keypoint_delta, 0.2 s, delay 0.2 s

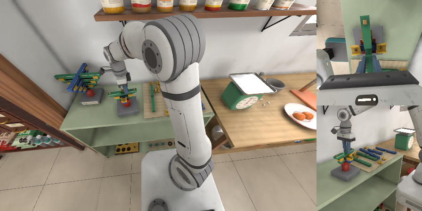R -195 449 474, 1 100 0, -24 1 97, 19. Base. Camera 610, 0 78 62, 100 0 0

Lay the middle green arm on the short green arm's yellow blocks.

R500510498496500519504500483 B500500500
